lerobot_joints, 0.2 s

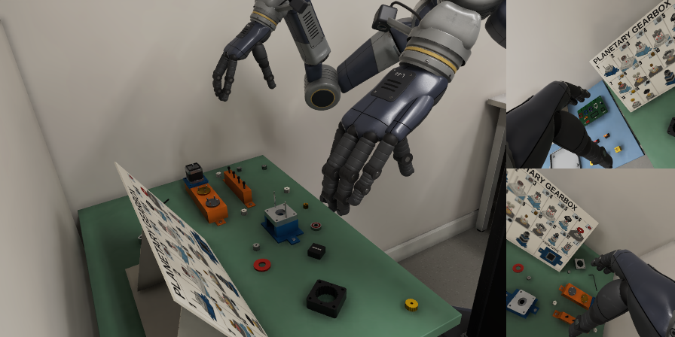R joints 44 62 -25 102 40 -115 8, 498 -330 342, 0 0 -100, 100 0 0, 96, tips 15 -12 123, 21 106 124, 4 106 125, -13 107 122, -28 104 102. L joints 30 83 -58 94 52 -100 48, 552 131 350, 0 0 -100, -100 0 0, 96, tips 15 12 123, 21 -106 124, 4 -106 125, -12 -107 122, -28 -104 102. Torso joints 620. Base. Camera 846 462 607, -35 -81 -47, -90 44 -9
{"right_j1.pos": 44.0, "right_j2.pos": 61.6, "right_j3.pos": -24.8, "right_j4.pos": 101.6, "right_j5.pos": 40.5, "right_j6.pos": -114.9, "right_j7.pos": 7.9, "right_grip.pos": 100, "right_thumb_x.pos": 14.9, "right_thumb_y.pos": -12.0, "right_thumb_z.pos": 123.1, "right_index_x.pos": 21.1, "right_index_y.pos": 105.6, "right_index_z.pos": 124.2, "right_middle_x.pos": 4.0, "right_middle_y.pos": 106.3, "right_middle_z.pos": 125.3, "right_ring_x.pos": -12.5, "right_ring_y.pos": 106.7, "right_ring_z.pos": 121.6, "right_little_x.pos": -28.1, "right_little_y.pos": 104.4, "right_little_z.pos": 102.2, "left_j1.pos": 30.4, "left_j2.pos": 83.3, "left_j3.pos": -57.6, "left_j4.pos": 94.1, "left_j5.pos": 52.5, "left_j6.pos": -100.2, "left_j7.pos": 47.9, "left_grip.pos": 100, "left_thumb_x.pos": 15.1, "left_thumb_y.pos": 12.0, "left_thumb_z.pos": 123.1, "left_index_x.pos": 21.1, "left_index_y.pos": -105.7, "left_index_z.pos": 124.2, "left_middle_x.pos": 4.0, "left_middle_y.pos": -106.2, "left_middle_z.pos": 125.3, "left_ring_x.pos": -12.5, "left_ring_y.pos": -106.9, "left_ring_z.pos": 121.5, "left_little_x.pos": -28.1, "left_little_y.pos": -104.4, "left_little_z.pos": 102.2, "t1.pos": 619.7, "forward.pos": 0.0, "left.pos": 0.0, "turn_left.pos": 0.0}

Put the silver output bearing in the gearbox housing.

{"right_j1.pos": 43.8, "right_j2.pos": 62.2, "right_j3.pos": -24.5, "right_j4.pos": 101.2, "right_j5.pos": 40.7, "right_j6.pos": -115.3, "right_j7.pos": 7.9, "right_grip.pos": 100, "right_thumb_x.pos": 14.9, "right_thumb_y.pos": -12.0, "right_thumb_z.pos": 123.1, "right_index_x.pos": 21.1, "right_index_y.pos": 105.6, "right_index_z.pos": 124.3, "right_middle_x.pos": 3.9, "right_middle_y.pos": 106.3, "right_middle_z.pos": 125.3, "right_ring_x.pos": -12.6, "right_ring_y.pos": 106.7, "right_ring_z.pos": 121.6, "right_little_x.pos": -28.2, "right_little_y.pos": 104.3, "right_little_z.pos": 102.2, "left_j1.pos": 30.1, "left_j2.pos": 83.9, "left_j3.pos": -57.1, "left_j4.pos": 93.5, "left_j5.pos": 52.9, "left_j6.pos": -100.7, "left_j7.pos": 47.7, "left_grip.pos": 100, "left_thumb_x.pos": 15.1, "left_thumb_y.pos": 12.0, "left_thumb_z.pos": 123.1, "left_index_x.pos": 21.1, "left_index_y.pos": -105.7, "left_index_z.pos": 124.2, "left_middle_x.pos": 4.0, "left_middle_y.pos": -106.2, "left_middle_z.pos": 125.3, "left_ring_x.pos": -12.5, "left_ring_y.pos": -106.9, "left_ring_z.pos": 121.5, "left_little_x.pos": -28.1, "left_little_y.pos": -104.4, "left_little_z.pos": 102.2, "t1.pos": 601.4, "forward.pos": 0.0, "left.pos": 0.0, "turn_left.pos": 0.0}
